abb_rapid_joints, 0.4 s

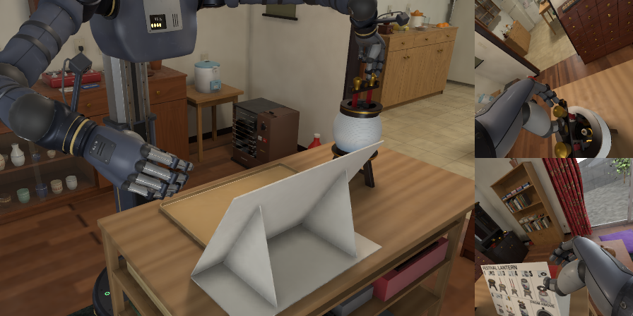R joints 37 52 -21 66 -71 52 -171, 655 -381 326, 18 86 -48, 98 -20 1, 34, tips 15 23 125, 21 71 125, 4 71 125, -12 72 122, -28 74 109. L joints 91 48 -95 83 64 -111 129, 570 402 328, 0 0 -100, 15 -99 0, 30, tips 15 -24 124, 23 -70 125, 6 -70 125, -10 -40 66, -21 -39 60. Torso joints 836. Base. Camera 1157 -756 618, -64 65 -41, 71 70 1
T_ROB_R: MoveAbsJ [36.7,51.8,-20.6,65.8,-71.0,52.1,-171.2], vmax, fine, tool0;
T_ROB_R: g_MoveTo 33.7;
T_ROB_R: Set_thumb [14.6,22.7,124.5];
T_ROB_R: Set_index [21.0,71.3,125.1];
T_ROB_R: Set_middle [4.0,71.4,124.8];
T_ROB_R: Set_ring [-12.4,71.9,121.7];
T_ROB_R: Set_little [-27.5,74.2,108.8];
T_ROB_L: MoveAbsJ [91.2,47.9,-95.3,82.8,63.6,-110.8,129.4], vmax, fine, tool0;
T_ROB_L: g_MoveTo 30.4;
T_ROB_L: Set_thumb [15.0,-24.2,124.2];
T_ROB_L: Set_index [23.3,-69.6,124.9];
T_ROB_L: Set_middle [6.4,-69.6,125.5];
T_ROB_L: Set_ring [-10.0,-40.2,65.8];
T_ROB_L: Set_little [-21.2,-38.8,59.9];
Set_torso [836.4];
Set_base [0.0,0.0,0.0];

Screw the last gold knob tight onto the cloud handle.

T_ROB_R: g_MoveTo 34.1;
T_ROB_R: Set_thumb [14.7,22.3,124.6];
T_ROB_R: Set_index [20.9,71.4,125.1];
T_ROB_R: Set_middle [4.0,70.8,124.9];
T_ROB_R: Set_ring [-12.4,71.7,121.7];
T_ROB_R: Set_little [-27.5,74.1,108.8];
T_ROB_L: MoveAbsJ [91.9,47.3,-97.1,82.0,64.4,-109.6,129.6], vmax, fine, tool0;
T_ROB_L: g_MoveTo 16.7;
T_ROB_L: Set_thumb [15.0,-31.8,124.2];
T_ROB_L: Set_index [23.3,-65.0,124.9];
T_ROB_L: Set_middle [6.4,-60.7,125.4];
T_ROB_L: Set_ring [-10.1,-40.3,65.7];
T_ROB_L: Set_little [-20.9,-38.7,59.8];
Set_base [0.0,-0.1,0.0];
